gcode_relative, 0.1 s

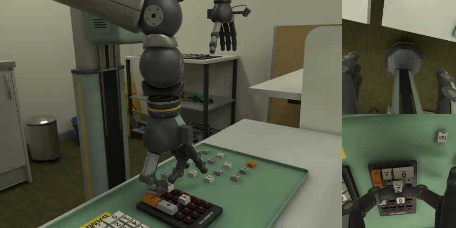R 527 -463 43, 1 3 -100, 13 99 3, 10, tips 0 -15 129, 23 89 140, 0 12 130, -23 91 138. L 399 96 276, 0 0 -100, 0 -100 0, 126, tips 0 76 145, 23 -74 147, 0 -74 147, -23 -74 147. Base. Camera 799 -882 327, -51 81 -27, 85 53 -2

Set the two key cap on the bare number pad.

T1 G91 G1 X-0.1 Y0.4 Z-1.7 A0.0 B0.0 C0.0 S0.0
